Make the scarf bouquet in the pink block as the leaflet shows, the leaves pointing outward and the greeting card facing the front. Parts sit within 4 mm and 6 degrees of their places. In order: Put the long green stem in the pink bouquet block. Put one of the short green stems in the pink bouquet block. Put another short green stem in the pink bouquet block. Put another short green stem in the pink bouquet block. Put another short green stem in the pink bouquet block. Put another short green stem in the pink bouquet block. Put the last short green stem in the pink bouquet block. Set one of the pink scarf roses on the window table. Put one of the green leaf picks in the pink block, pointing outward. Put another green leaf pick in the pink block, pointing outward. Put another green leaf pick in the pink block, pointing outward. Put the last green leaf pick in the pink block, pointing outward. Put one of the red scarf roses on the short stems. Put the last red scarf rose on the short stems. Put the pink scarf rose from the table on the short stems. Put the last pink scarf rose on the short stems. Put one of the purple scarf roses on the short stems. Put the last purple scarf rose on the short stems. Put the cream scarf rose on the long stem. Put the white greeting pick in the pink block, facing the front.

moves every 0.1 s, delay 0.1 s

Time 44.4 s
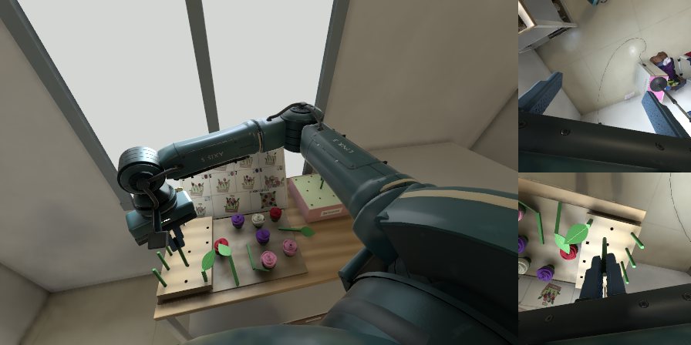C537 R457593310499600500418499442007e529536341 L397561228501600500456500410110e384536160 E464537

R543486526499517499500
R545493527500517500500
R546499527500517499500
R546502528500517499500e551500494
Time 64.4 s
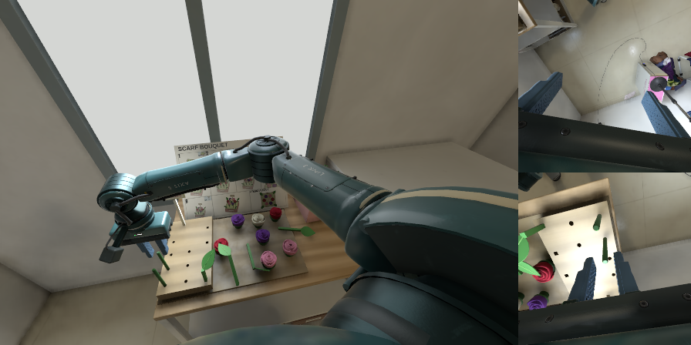C537 R434618314500600500402500480026e507554332 L397561228501600500456500410110e384536160 E464537

R499513500
R500507500
hold
R500500500
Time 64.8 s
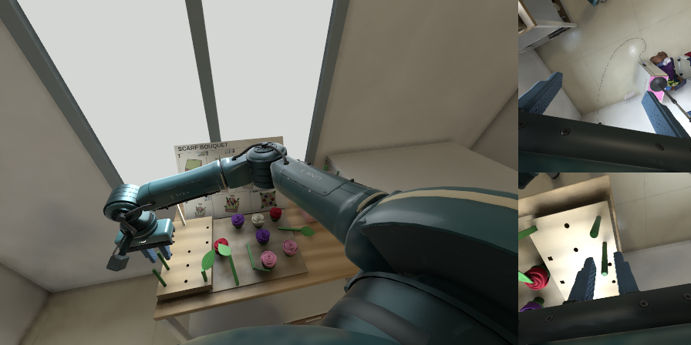C537 R434623314500600501402500479026e506556331 L397561228501600500456500410110e384536160 E464537

R500500500500500501474
hold
hold
hold
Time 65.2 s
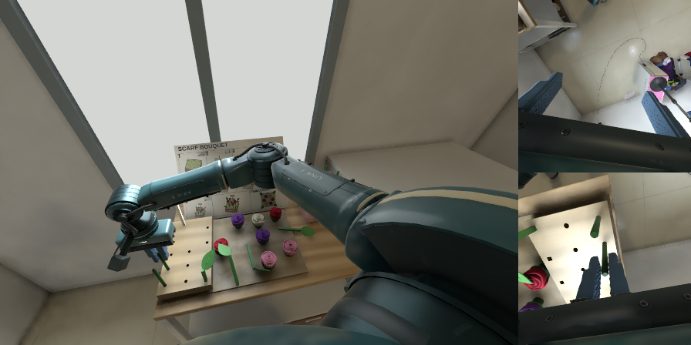C537 R434623314499600501402499479008e507556332 L397561228501600500456500410110e384536160 E464537

hold
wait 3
R500485500
R501470500
R508462504500501499500
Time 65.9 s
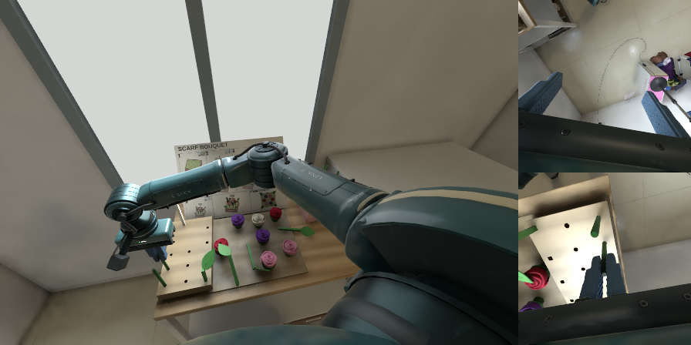C537 R434618314499600501402499479007e507553332 L397561228501600500456500410110e384536160 E464537

R517461508499502499500
R529469515499504500500
R540480520500507500500
R546488523500510499500
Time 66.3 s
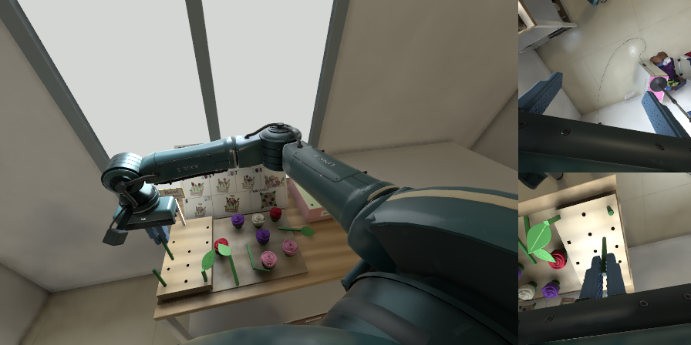C537 R444604319499600500401499484007e520546339 L397561228501600500456500410110e384536160 E464537

R547492524500512499500
R547495524499512500500
R547497523499512500500
R547498523500512499500e550494502
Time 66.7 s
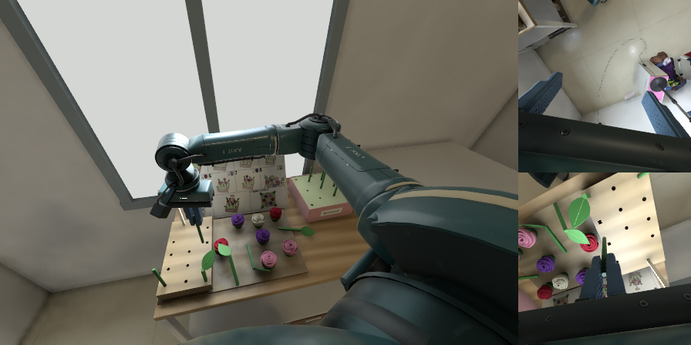C537 R465600330499600500400499502007e542545343 L397561228501600500456500410110e384536160 E464537

R547498524500513499500
R547498524500513499500
R547498524500512499500
R547498524500512500500
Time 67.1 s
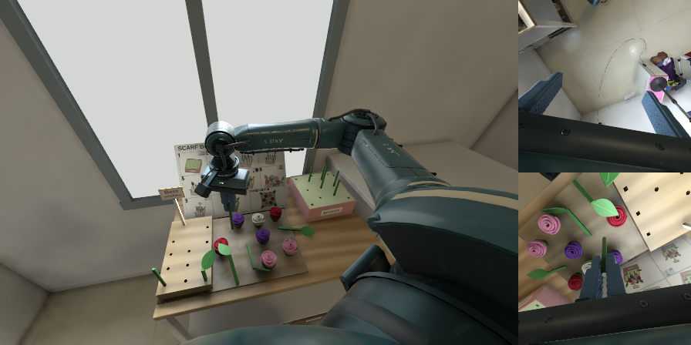C537 R486599340500600500402500521007e564543341 L397560228501600500456500410110e384536161 E464537

R547498523500512500500
R547498523500512499500
R547498524500512499500
R547498524500513500500
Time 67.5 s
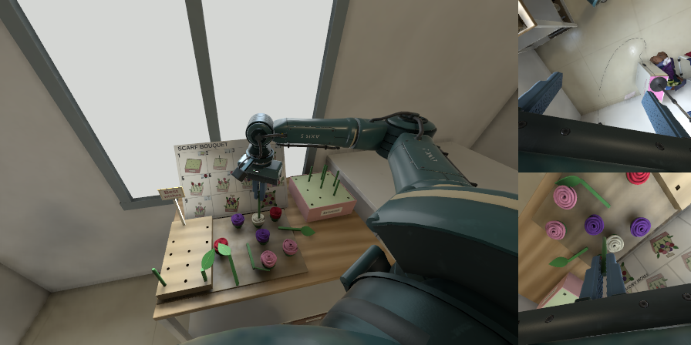C537 R507598351500600500408500539007e583543333 L397560228501600500456500410110e384536161 E464537

R547498524500513500500
R547498524500512500500
R547498524500512499500
R547498524500512499500
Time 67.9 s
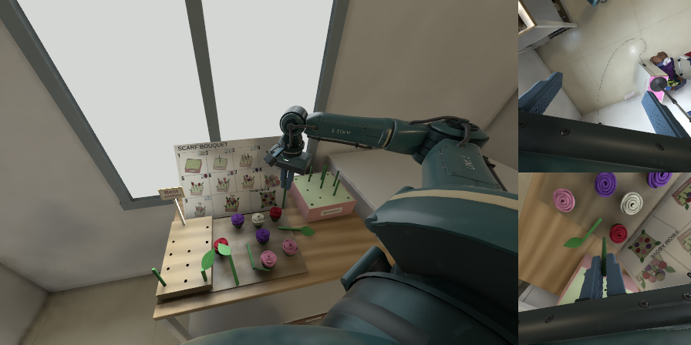C537 R528597361499600500417500556007e595542324 L397560228501600500456500410110e384536161 E464537

R547498524500512500500
R547499523500511500500
R546501523500509500500
R542503521500506499500
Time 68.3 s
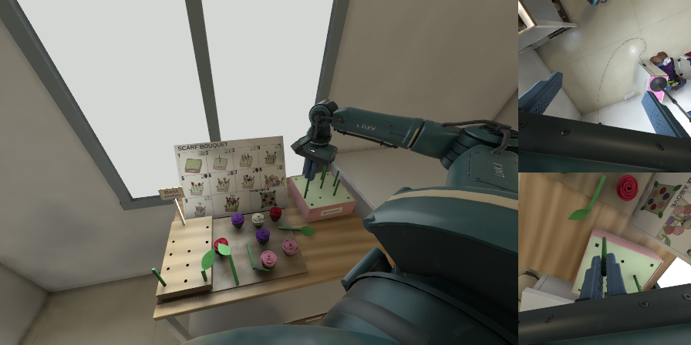C537 R549596372499600499428500569007e602541318 L397560228501600500456500410110e384536161 E464537

R535506518501503499500
R523511512
R511515505
R503511502
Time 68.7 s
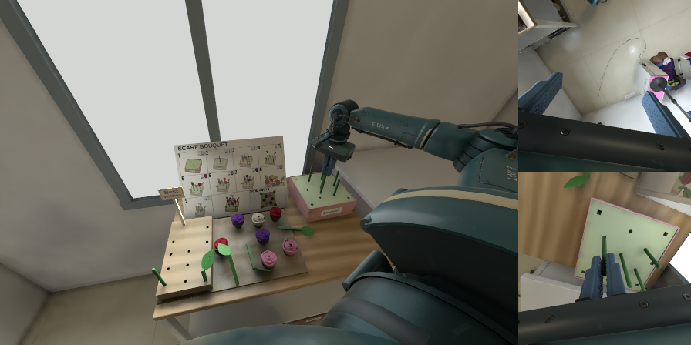C537 R562600378500600500431500572007e604542316 L397560228501600500456500410110e384536161 E464537

R500504501500501500500
hold
hold
R500503499
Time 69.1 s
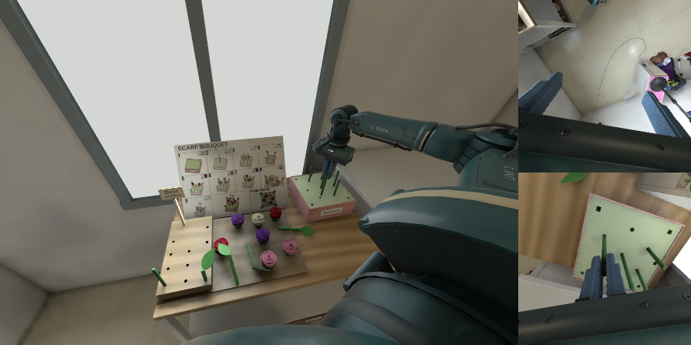C537 R562602379500600500432500573007e604542316 L397560228501600500456500410110e384536161 E464537

R500507499
R500509500
R500510500
R500514500
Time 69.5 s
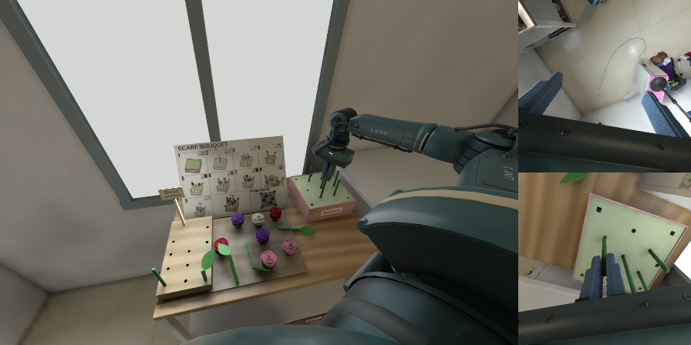C537 R562605378500600500432500573007e604542316 L397560228501600500456500410110e384536161 E464537

R500518500
R500520500
R500520500
R500515500
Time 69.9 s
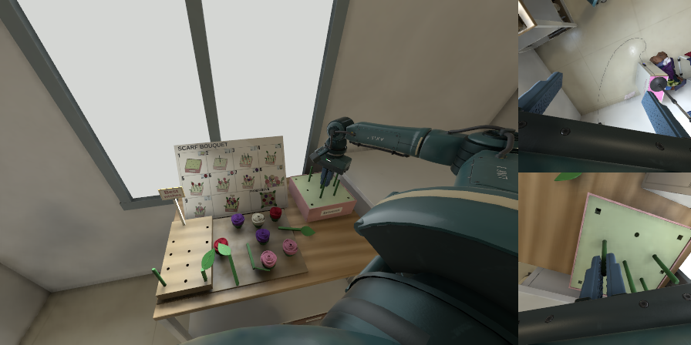C537 R562613378500600500432500573007e603543317 L397560228501600500456500410110e384536161 E464537

R500509500
R500504500
hold
hold
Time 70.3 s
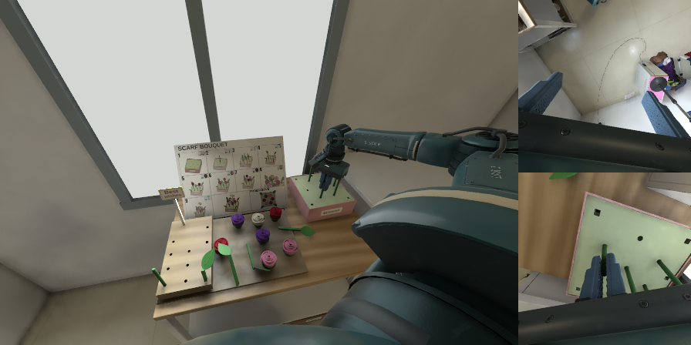C537 R562617379500600500432500573007e602543318 L397560228501600500456500410110e384536161 E464537

R500501500500500500513
hold
hold
R500500500
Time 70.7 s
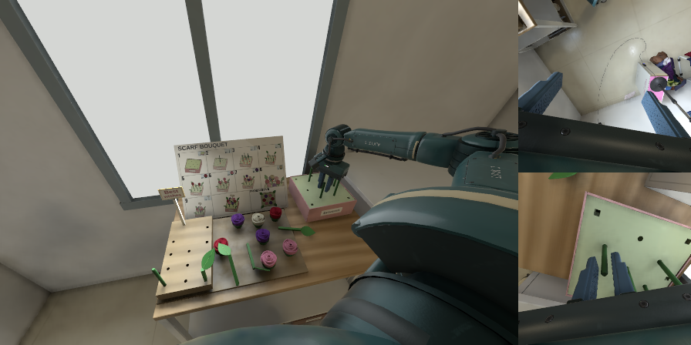C537 R562617378500600500432500573020e602543317 L397560228501600500456500410110e384536161 E464537

hold
hold
hold
hold
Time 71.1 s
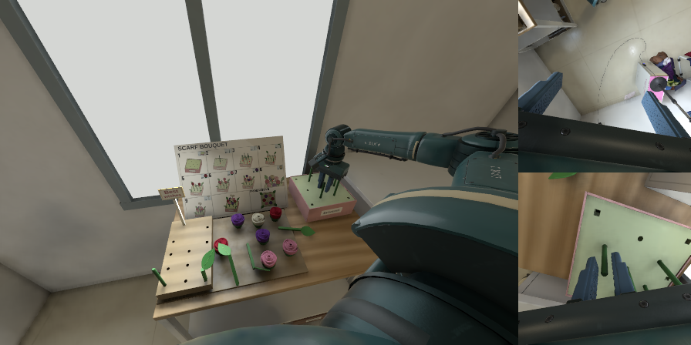C537 R562617378500600500432500573020e602543317 L397560228501600500456500410110e384536161 E464537

hold
hold
R500486500
R498471499500499500506
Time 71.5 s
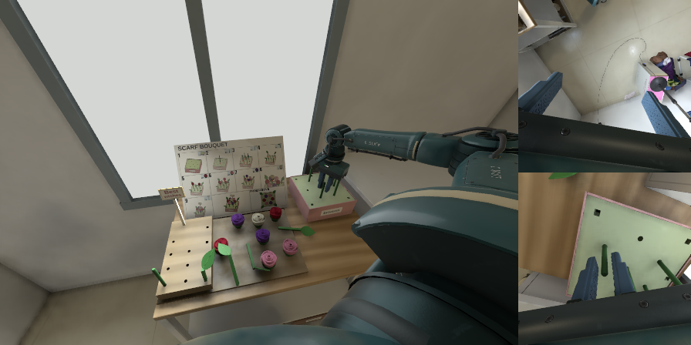C537 R562615378500600500432500573020e603543317 L397560228501600500456500410110e384536160 E464537

R488465493500498500500
R477468486500497500500
R465478479500494500500
R458488475499490500500e494498508
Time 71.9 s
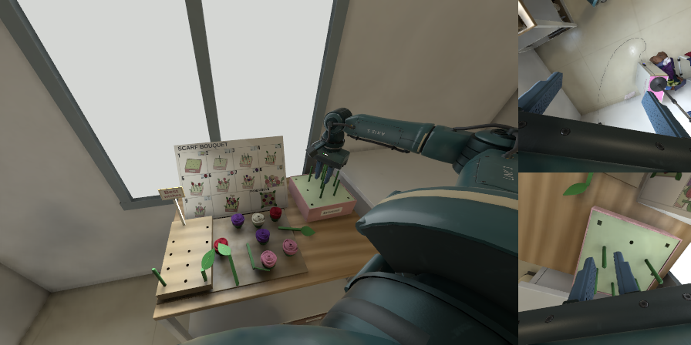C537 R552601373500600501428499569026e603542317 L397560228501600500456500410110e384536161 E464537

R455495474499487500500e490498511
R455499473500486500500e487499514
R455501473500485500500e485501516
R454501473499485500500e481501519
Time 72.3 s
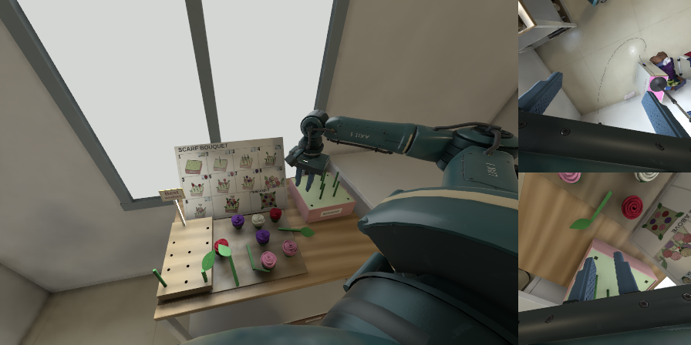C537 R533601361500600501415500552026e597543323 L397562228501600500456500410110e384537160 E464537

R455502473499485500500
R455502473500485500500
R455503473500485501500
R455503473500485501500
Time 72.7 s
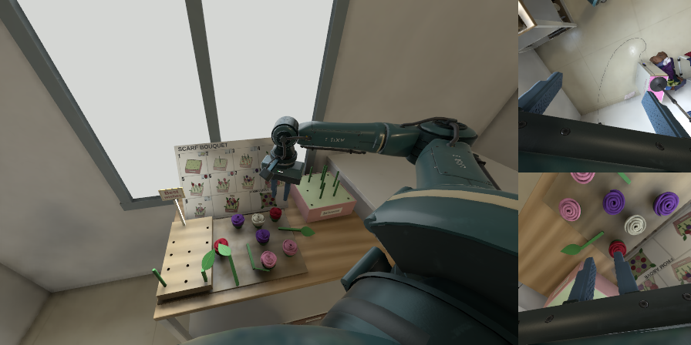C537 R512602349500600500405500531026e586543331 L397561228501600500456500410110e384536160 E464537

R454502473500485500500e463502520
R454502473499485500500e457500519
R455502473499485500500
R455502473500485500500
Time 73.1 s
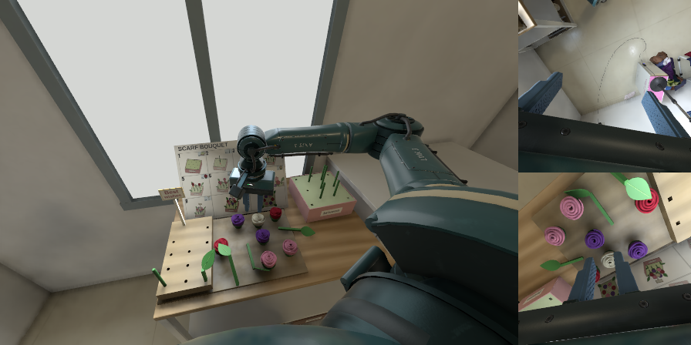C537 R490602335501600500400501505026e567544340 L397561228501600500456500410110e384536160 E464537

R455503473500485501500
R454503472500485501500
R455502473500485500500
R455502473500485500500
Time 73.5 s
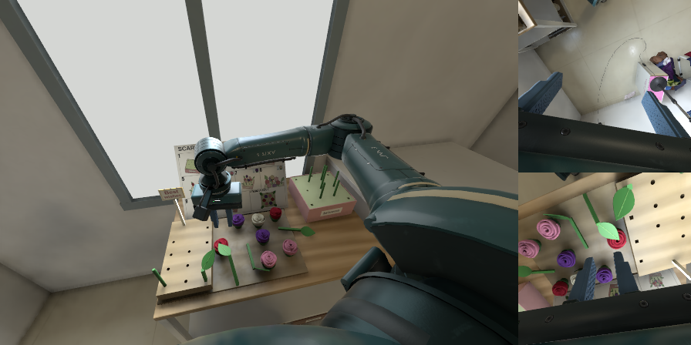C537 R472603324501600500401501485026e545546343 L397561228501600500456500410110e384536160 E464537

R455502473500485501500
R455503473500485501500e450498492
R455504473500486501500e450499488
R456504474500489501500
